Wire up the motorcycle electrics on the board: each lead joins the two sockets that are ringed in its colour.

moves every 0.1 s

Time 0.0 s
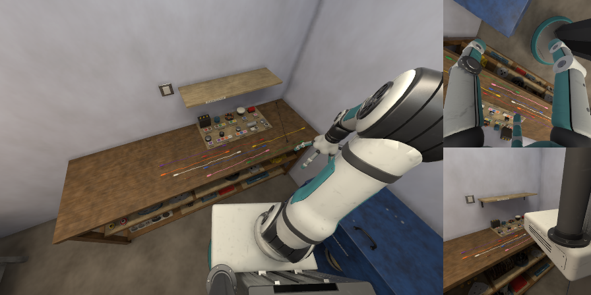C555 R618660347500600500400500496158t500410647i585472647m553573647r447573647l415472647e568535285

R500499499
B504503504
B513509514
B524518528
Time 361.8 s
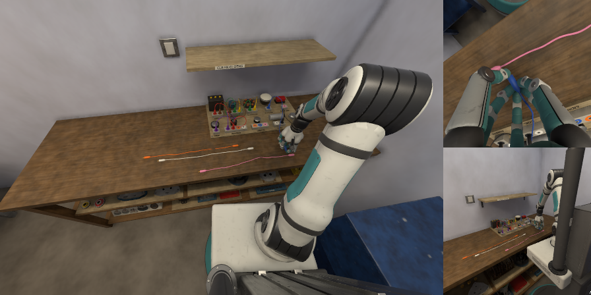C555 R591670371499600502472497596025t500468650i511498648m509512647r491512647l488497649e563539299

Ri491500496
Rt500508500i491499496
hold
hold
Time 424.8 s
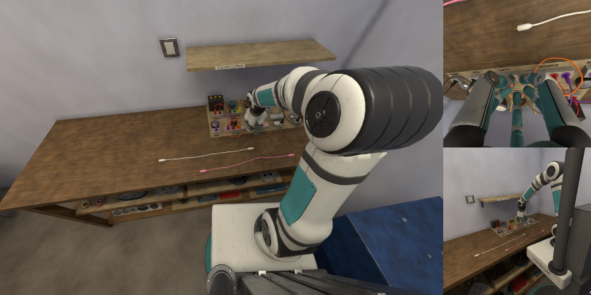C555 R545646388514594532440482578024t500480647i519494647m512516647r489516647l481494647e545532283

R499501489494482496500
R499501490493482497500
R498501490493482497500
R499501489493482497500
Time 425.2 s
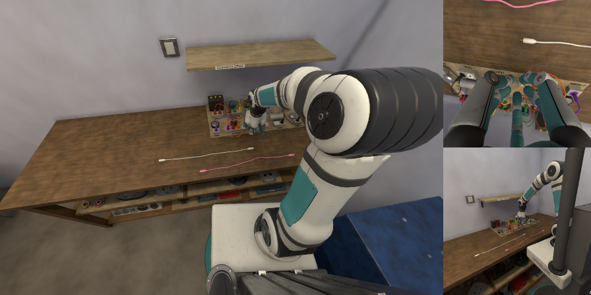C555 R544647384511596527421492560024t500480647i519494647m512516647r489516647l481494647e546532282

R499502489494482498500
R499503489494482498500
R499503489494482498500
R499504489493482499500
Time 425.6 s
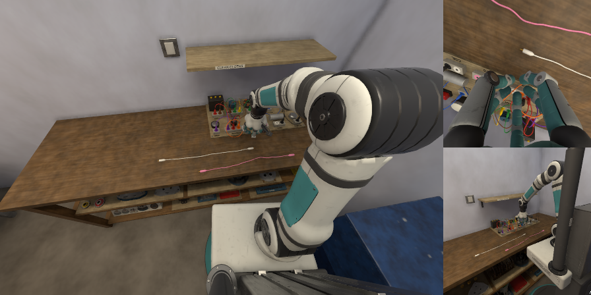C555 R543649379507598520407499537024t500480647i519494647m512516647r489516647l481494647e546531282

R499505489493482500500
R499506490494482500500
R500507490494482500500
R500509491493482501500
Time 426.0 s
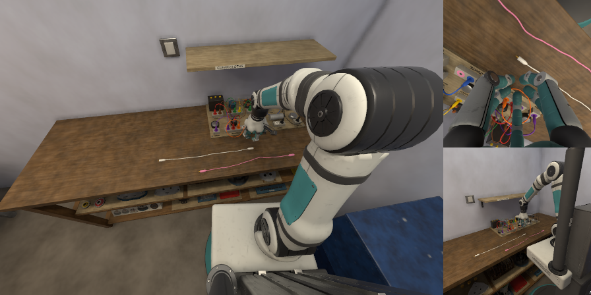C555 R542652375503599512401502511024t500480647i519494647m512516647r489516647l481494647e546532283

R500512493493482502500
R500515496493483503500
R501517497493484503500
R501518499495488502500
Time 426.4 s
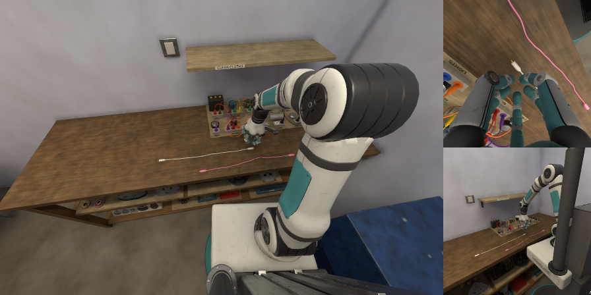C555 R542658373498600502401498488024t500480647i519494647m512516647r489516647l481494647e547534290

R501518499497494501500
R501511499
R501504499
hold
